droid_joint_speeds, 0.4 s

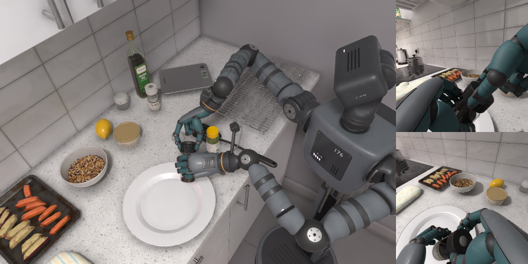R joints 3 103 17 125 81 -68 108, 440 -291 184, 38 48 -79, 62 -76 -16, 42, tips 16 19 124, 24 75 125, 6 76 125, -10 43 56, -22 42 51. L joints 76 -5 -75 90 21 -58 94, 462 -267 141, 16 -67 -73, -91 19 -38, 43, tips 16 -14 125, 21 -73 125, 3 -73 126, -13 -71 121, -28 -68 110. Torso joints 840. Camera 705 294 947, -31 -60 -74, -85 52 -6

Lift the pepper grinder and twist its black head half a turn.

[-0.01, -1.31, 0.53, 0.08, -0.35, -0.18, -1.86, 0.72, 0.000, 0.000, 0.000, 0.000, 0.000, 0.000, 0.000, 0.000, 0.000, 0.000, 0.000, 0.000, 0.000, 0.000, 0.000, 0.00, 0.00, 0.00, 0.01, 0.00, 0.00, 0.00, 0.71, -0.003, -0.001, -0.001, 0.000, 0.000, 0.000, 0.000, 0.000, 0.000, 0.000, 0.000, 0.000, 0.000, 0.000, 0.000, 0.000]
